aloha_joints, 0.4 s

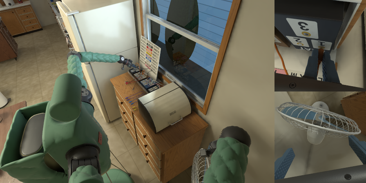R joints -19 125 26 117 122 -78 38, 621 -395 429, 0 0 -100, 0 100 0, 110. L joints 59 97 -87 83 130 -19 -40, 621 949 74, 73 3 -68, -4 100 0, 11. Torso joints 732. Base. Camera 279 -584 1142, 15 72 -68, 95 -29 -9
[1.037, 1.698, -1.523, 1.451, 2.267, -0.334, -0.702, 0.10, -0.325, 2.188, 0.458, 2.045, 2.122, -1.365, 0.659, 1.00, 0.732, 0.000, 0.000, 0.000]

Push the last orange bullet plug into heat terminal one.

[1.036, 1.684, -1.534, 1.436, 2.282, -0.345, -0.719, 0.00, -0.327, 2.192, 0.461, 2.044, 2.125, -1.364, 0.660, 1.00, 0.732, 0.000, 0.000, 0.000]
